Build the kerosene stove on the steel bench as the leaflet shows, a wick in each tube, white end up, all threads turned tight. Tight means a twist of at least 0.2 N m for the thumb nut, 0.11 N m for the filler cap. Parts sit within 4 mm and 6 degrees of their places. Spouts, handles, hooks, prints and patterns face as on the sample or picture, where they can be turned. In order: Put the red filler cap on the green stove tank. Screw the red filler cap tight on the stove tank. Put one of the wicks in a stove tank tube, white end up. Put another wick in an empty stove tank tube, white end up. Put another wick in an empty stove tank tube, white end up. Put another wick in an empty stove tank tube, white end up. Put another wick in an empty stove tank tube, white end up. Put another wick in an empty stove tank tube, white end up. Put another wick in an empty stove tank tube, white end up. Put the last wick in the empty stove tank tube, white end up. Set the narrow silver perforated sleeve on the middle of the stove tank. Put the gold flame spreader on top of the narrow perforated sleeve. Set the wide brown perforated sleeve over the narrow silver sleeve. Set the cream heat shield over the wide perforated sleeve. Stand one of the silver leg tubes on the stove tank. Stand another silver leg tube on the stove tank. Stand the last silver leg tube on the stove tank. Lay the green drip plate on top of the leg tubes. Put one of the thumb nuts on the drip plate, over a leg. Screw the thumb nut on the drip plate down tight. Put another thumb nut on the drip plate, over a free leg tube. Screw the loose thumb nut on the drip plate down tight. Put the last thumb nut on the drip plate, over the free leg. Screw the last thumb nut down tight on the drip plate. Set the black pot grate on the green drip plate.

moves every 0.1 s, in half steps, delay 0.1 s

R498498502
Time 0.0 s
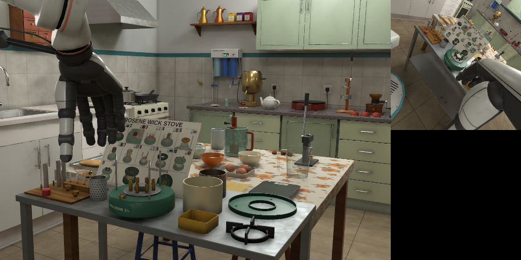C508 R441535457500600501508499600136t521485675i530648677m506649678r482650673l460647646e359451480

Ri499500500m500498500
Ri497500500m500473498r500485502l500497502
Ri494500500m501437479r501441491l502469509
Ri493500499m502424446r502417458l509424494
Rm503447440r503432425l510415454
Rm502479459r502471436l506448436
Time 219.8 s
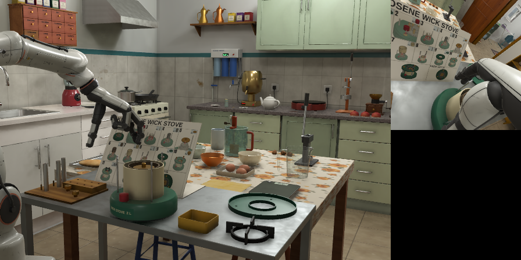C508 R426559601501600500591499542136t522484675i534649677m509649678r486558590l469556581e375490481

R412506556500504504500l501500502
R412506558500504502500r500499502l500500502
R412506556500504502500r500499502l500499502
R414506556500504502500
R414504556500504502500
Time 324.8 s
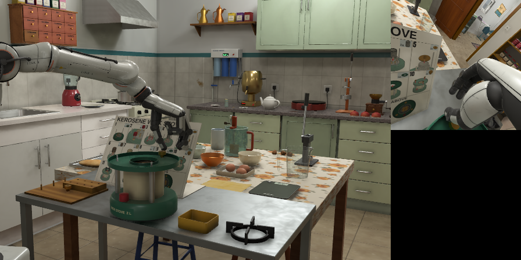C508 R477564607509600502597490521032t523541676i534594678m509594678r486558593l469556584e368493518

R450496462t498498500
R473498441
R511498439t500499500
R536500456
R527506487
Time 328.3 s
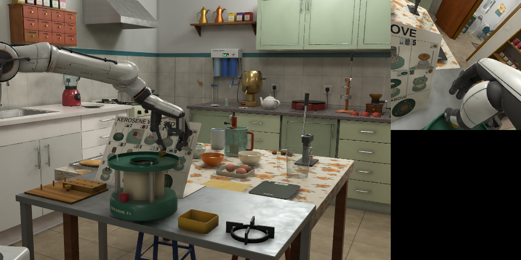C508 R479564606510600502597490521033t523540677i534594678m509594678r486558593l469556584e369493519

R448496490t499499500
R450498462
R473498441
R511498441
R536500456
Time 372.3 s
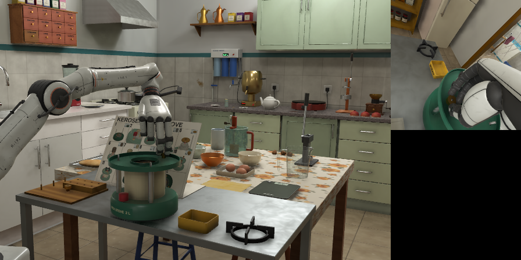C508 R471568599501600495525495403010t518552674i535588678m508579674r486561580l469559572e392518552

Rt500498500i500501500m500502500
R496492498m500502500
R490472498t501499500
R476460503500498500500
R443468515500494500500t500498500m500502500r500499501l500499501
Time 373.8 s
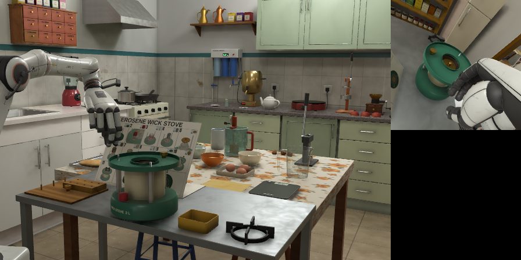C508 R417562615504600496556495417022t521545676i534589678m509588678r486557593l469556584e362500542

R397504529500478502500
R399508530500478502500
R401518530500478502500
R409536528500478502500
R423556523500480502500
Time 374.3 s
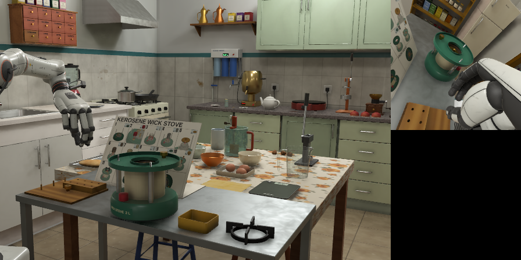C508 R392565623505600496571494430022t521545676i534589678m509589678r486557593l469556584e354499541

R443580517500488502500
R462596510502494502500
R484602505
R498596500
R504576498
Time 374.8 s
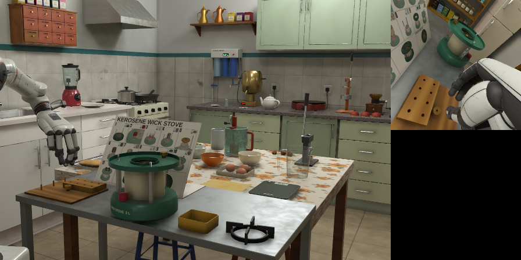C508 R378589627505600496578494438022t521545676i534589678m509589678r486557593l469556584e350502546

R504550498
R502522498
R502506498
hold
hold
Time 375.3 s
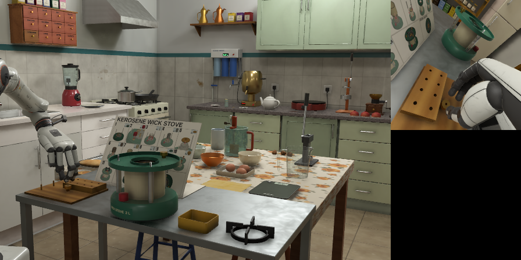C508 R378599627505600497578494437022t521545676i534589678m509589678r486557593l469556584e350503548

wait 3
R502498498
hold
hold
R502500498t500499500i500501500m500501500
R502514500t500493500i500507500m500507500
R504530502
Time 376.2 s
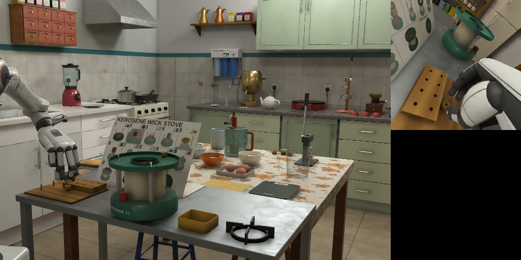C508 R379600628505600497578495437027t521543676i534591678m509591678r486557593l469556584e350503548

R504538502
R502534500500502500500i500501500
R500518498
R500504498
hold
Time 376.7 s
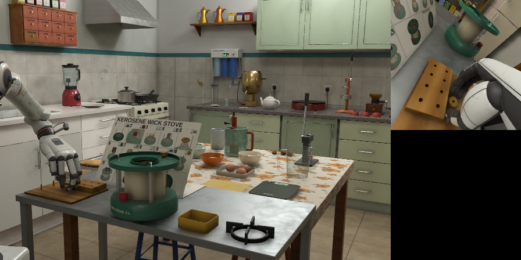C508 R379607628505600497577494437036t521538676i534595678m509595678r486557593l469556584e350505551

hold
Rt501502500i500498500m500497500
Rt501504500i500495500m500495500
Rt500504500
Rt500504500i500495500m500495500
Rt500503500i500495500m500495500
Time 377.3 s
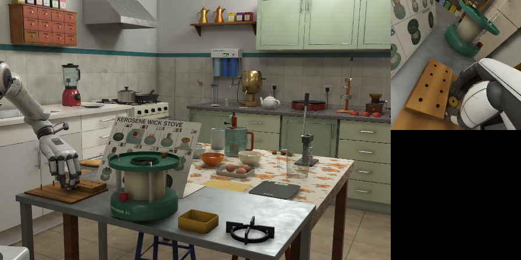C508 R379607628505600497577494437026t521542676i534590678m509590678r486557593l469556584e350505551

Rt500503500i500495500m500495500
Rt500503500i500495500m500495500
Rt500503500i500495500m500495500
Rt500499500i499500500m500495500
Rt500502499i499498499m500499499
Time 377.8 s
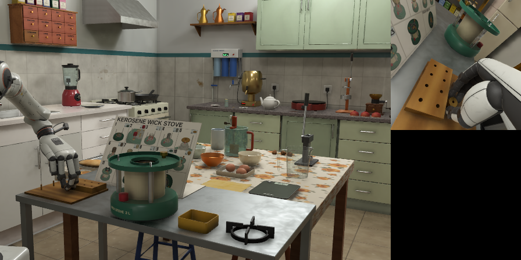C508 R379607628505600497577494437018t521544677i534585678m509583678r486557593l469556584e350505551

Rt501510497i499495498m500497498r500500498l501500498
Rt501517496i499492498m500495497r500500496l501501496
Rt501515496r500500496
Rr500500496l501501496
Rm499494497r500500496l501501497
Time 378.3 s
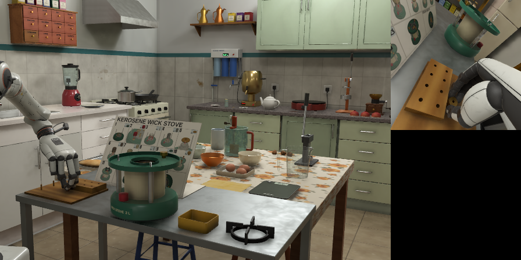C508 R379607628505600497577494437015t522547676i534584678m509583677r486557589l470557580e350505551

Rr500501496l501501497
Rr500501496l500501497
R500496498
R500482498i498492497r500501496l500501497
R504466496500498500500
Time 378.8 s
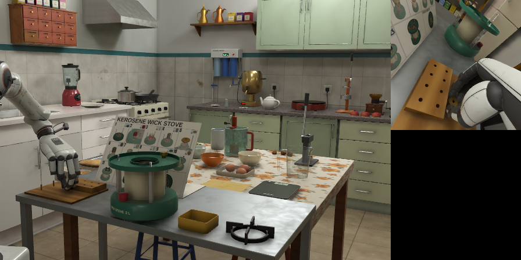C508 R379606628505600497577494437015t522547676i534584678m508582677r486558583l470558575e350505551

R517452485500492500500t500514496r499501497l500501497
R529446477500484500500
R531456475500474500500t500512497i499493498r499502498
R525468477500466500500t500514496i499492497
R521476479500464500500t500516495i499491497r500502499
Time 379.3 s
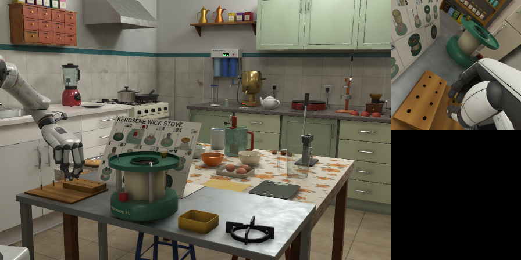C508 R385595624505600498586495449015t521547676i534584678m508582677r485560580l469560572e351499541

R521478481500464498500
R521480483502464498500m500493498
R519480483502464500500
R519480481500464500500
R519480481500464498500
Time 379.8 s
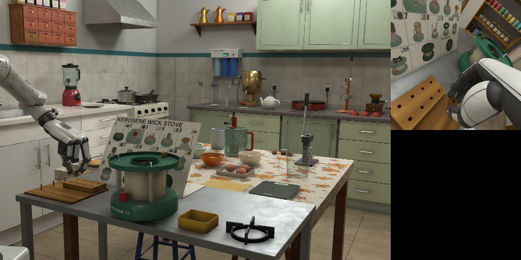C508 R391590619504600499599495486014t521547676i534583678m508583678r486561579l469560572e352492521

R521480481502464498500
R521480481502464498500
R519480481502464500500
R521480483500464500500
R521478483500464500500
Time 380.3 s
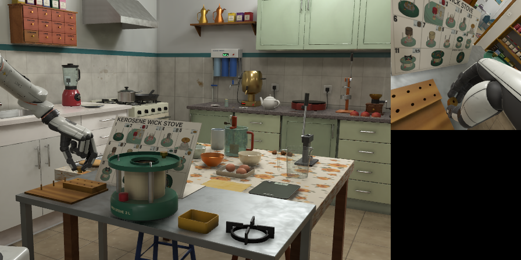C508 R396585615504600501598495520014t521547676i534583678m508583678r486561579l469560572e352490504

R521480483502464498500
R521480481502464500500
R521482481502464500500
R521480481502464500500
R519480481502464500500
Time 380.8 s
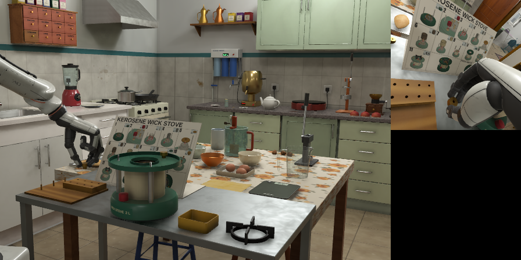C508 R401581611504600503587495550014t521547676i534583678m508583678r486561579l469560572e349490492

R521480483500464500500
R521482483500464500500
R521480483502466500500t502515496m500492496
R521480483502466498500
R521482483502466498500
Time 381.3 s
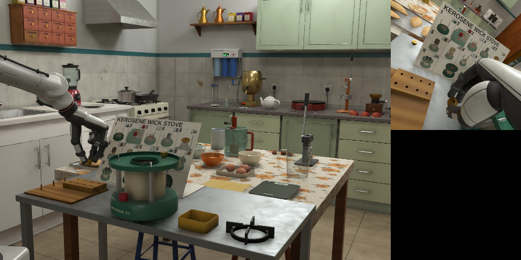C508 R407575607502600504565495576014t521547676i534583678m509582678r486561579l469560572e344492484

R519484483500468500500
R519482483500466500500
R519482485500466500500
R521484485500464500500
R521484485500464500500
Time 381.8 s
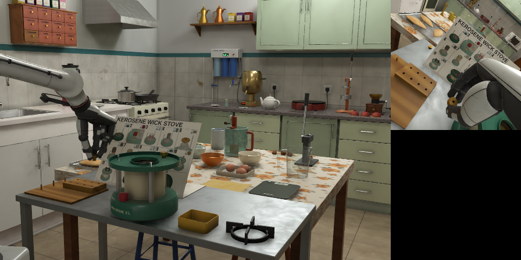C508 R413571602501600505535495594014t522547676i534583678m509582677r486561579l469560572e340492487

R521482485500464502500
R521482483500462502500
R521482483500462500500
R521482483500464500500
R521482483498464500500
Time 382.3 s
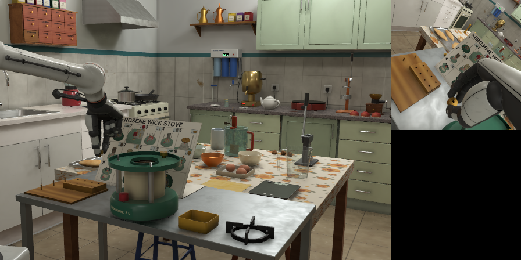C508 R418565598499600507501493600014t522547676i534583678m509582677r486561579l469560572e344490495

R521484483498462502500
R521484483498462502500
R521484483498462500500
R521484483498464500500
R519484483498464502500
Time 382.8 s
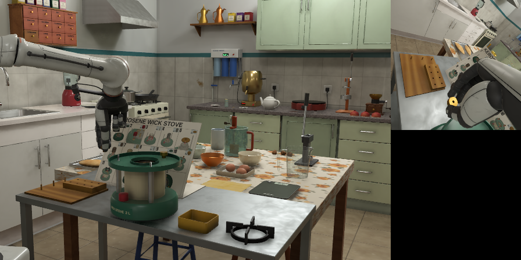C508 R424561594497600506470493595014t522547676i534583678m509582677r486561579l469560572e353490502

R521484483496464502500
R523484483496462500500
R529482479496464500500
R537478470496466502500
R537488468496474502500
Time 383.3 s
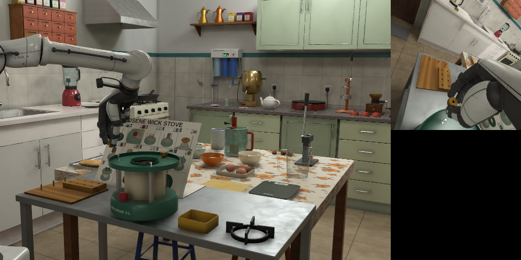C508 R431556589496600505440493579014t522547676i534583678m509582677r486561579l469560572e366491510

R527508477
R513514487t500516495m500494497
R504508494498500500500
hold
hold
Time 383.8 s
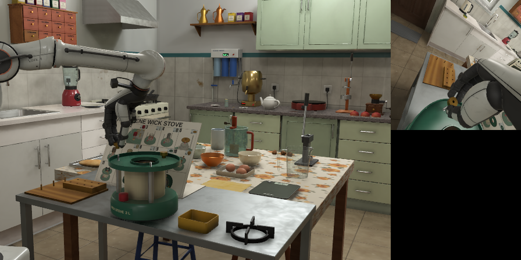C508 R436557585494600504433493574014t521547676i534583678m509582677r486561579l469560572e373493513

hold
hold
hold
R496500500
hold
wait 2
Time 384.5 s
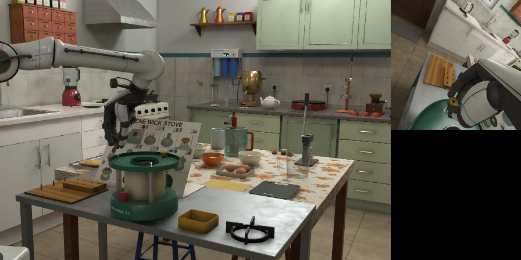C508 R435557585495600504433494574014t521547676i534583678m509582677r486561579l469560572e373493513

R500502500
R500506500
R502510502
R502510502500500498500
R502510502
R500508500
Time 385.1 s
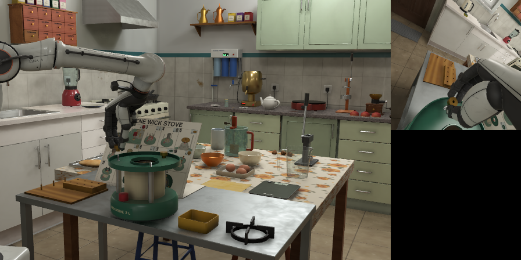C508 R436559585495600504433494574014t521547676i534583678m509582677r486561579l469560572e374493513

R500510500
R500510500
R500510500
R498510498
R498510498
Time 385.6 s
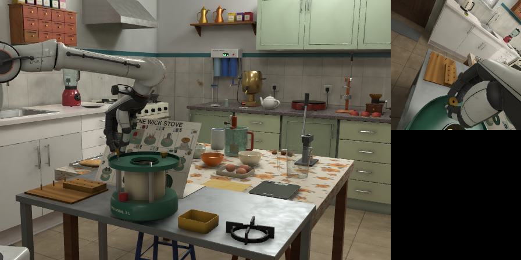C508 R436562586495600504433494574014t521547676i534583678m509582677r486561579l469560572e374494513

R498508500
R500508500
R500510500
R498510498
R498510498
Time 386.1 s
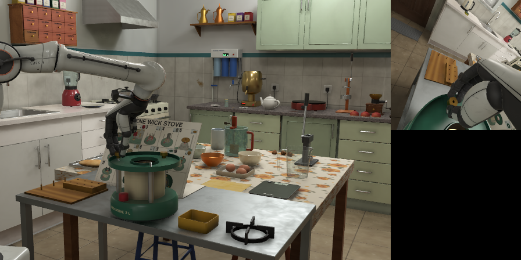C508 R436566586495600504433494574014t521547676i534583678m509582677r486561579l469560572e374494513

R498508500
R500504500
R500498500
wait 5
Rt500508498i499496499m500496499
R500496504502500500500t500501500i500499500m500499500
R505488524506500502500t500499500i500501500m500501500
